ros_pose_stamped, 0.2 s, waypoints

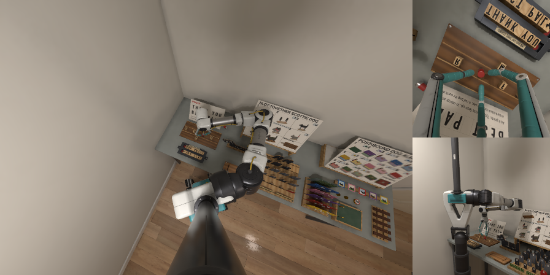R 469 -134 71, 0 0 -100, 65 76 0, 39, tips 0 -26 199, 22 13 199, -22 13 200. Base. Camera 30 -26 1143, 34 -11 -93, -31 -95 0
pose: {position: {x: 0.4690, y: -0.1342, z: 0.0707}, orientation: {x: -0.347, y: -0.938, z: -0.002, w: 0.003}}
gripper: {position: 0.0391}
thumb: {thumb_x: 0.0000, thumb_y: -0.0264, thumb_z: 0.1994}
index: {index_x: 0.0220, index_y: 0.0127, index_z: 0.1993}
middle: {middle_x: -0.0224, middle_y: 0.0133, middle_z: 0.1997}
base: {forward: 0.0000, left: 0.0000, turn_left: 0.000}

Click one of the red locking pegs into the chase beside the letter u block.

pose: {position: {x: 0.4695, y: -0.1342, z: 0.0705}, orientation: {x: -0.347, y: -0.938, z: 0.001, w: -0.001}}
thumb: {thumb_x: 0.0000, thumb_y: -0.0267, thumb_z: 0.1994}
index: {index_x: 0.0223, index_y: 0.0128, index_z: 0.1993}
middle: {middle_x: -0.0219, middle_y: 0.0140, middle_z: 0.1996}
base: {forward: 0.0000, left: 0.0001, turn_left: 0.000}
